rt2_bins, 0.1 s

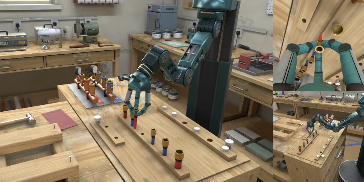R 676 -90 126, 16 -2 -99, -85 50 -15, 13, tips 0 -13 151, 15 9 152, -13 7 152. Base. Camera 1511 378 594, -81 -46 -37, -50 87 3

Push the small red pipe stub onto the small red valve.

0 128 110 132 128 128 123 220 128 124 131 131 130 134 124 130 134 128 128 128
